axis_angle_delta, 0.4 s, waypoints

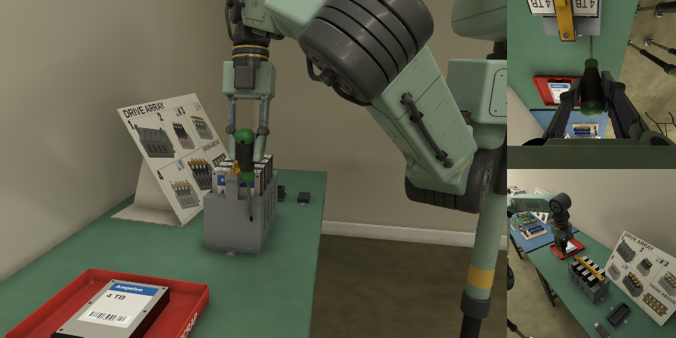R 556 -3 225, 0 21 -98, -100 0 0, 31. Base. Camera 406 682 385, 19 -95 -27, -98 -20 1

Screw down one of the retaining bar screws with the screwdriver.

position: 0.0 -5.2 1.0; rotation: -1.00 0.01 0.01 12.5; gripper: 0.1
base: 0.0 0.0 0.0
